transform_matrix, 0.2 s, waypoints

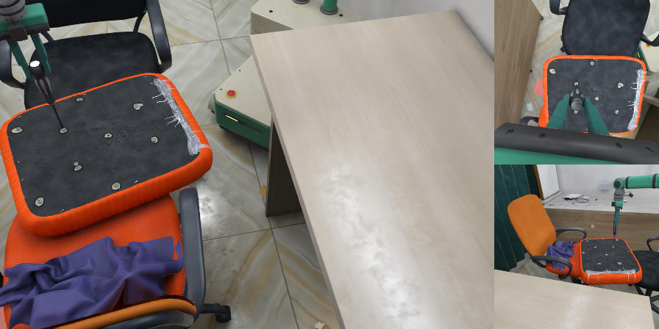R 797 -163 865, 0 0 -100, -80 60 0, 35. Camera 1284 775 1684, -51 -33 -79, -55 83 1
matrix: -0.598 -0.802 -0.001 0.797 -0.802 0.598 -0.001 -0.163 0.001 0.000 -1.000 0.865; gripper: 0.035

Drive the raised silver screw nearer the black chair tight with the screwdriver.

matrix: -0.512 -0.859 -0.001 0.797 -0.859 0.512 -0.001 -0.163 0.001 0.000 -1.000 0.865; gripper: 0.026
